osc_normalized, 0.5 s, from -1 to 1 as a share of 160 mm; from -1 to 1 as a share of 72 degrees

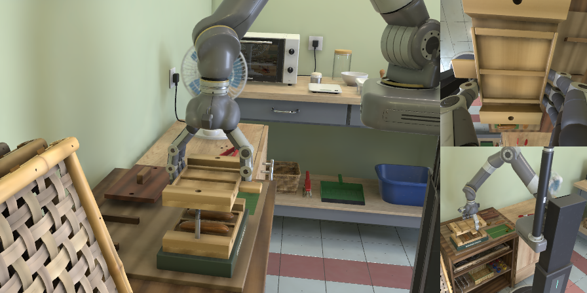R 466 351 165, 1 0 -100, 100 9 2, 126, tips 0 -78 176, 30 71 178, 0 71 179, -30 71 178. Base. Camera 185 1345 545, 24 -92 -30, -96 -26 3

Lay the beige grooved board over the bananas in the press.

[-0.006, 0.000, -0.056, 0.010, -0.002, 0.000, -0.46, 0.000, 0.000, 0.000, 0.000, 0.000, 0.000, 0.000, 0.000, 0.000, 0.000, 0.000, 0.000, 0.000, 0.000, 0.000]
